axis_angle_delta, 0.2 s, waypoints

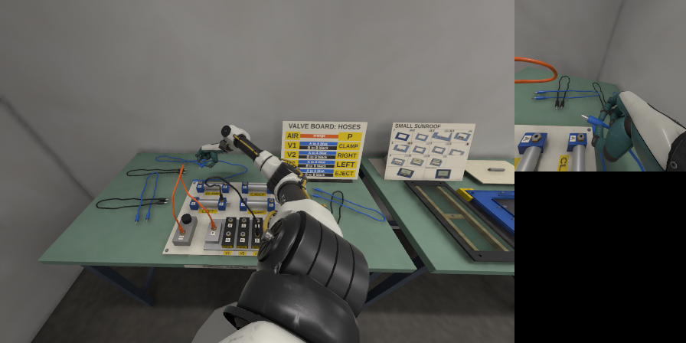R 527 -550 145, 27 39 -88, 96 1 29, 2, tips 18 35 106, 19 57 108, 6 46 62, -10 44 55, -22 42 50. Base. Head -64 40. Camera 32 -83 660, 32 -68 -65, -90 -43 1

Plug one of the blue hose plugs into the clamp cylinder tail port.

position: 0.1 -0.3 1.3; rotation: -0.71 -0.49 0.51 14.7; gripper: 0.0; thumb: 0.1 0.9 -0.4; index: 0.1 -1.0 -0.5; middle: 0.0 0.0 0.0; ring: 0.0 0.0 -0.1; little: 0.0 0.0 0.0
base: 0.0 0.0 0.0
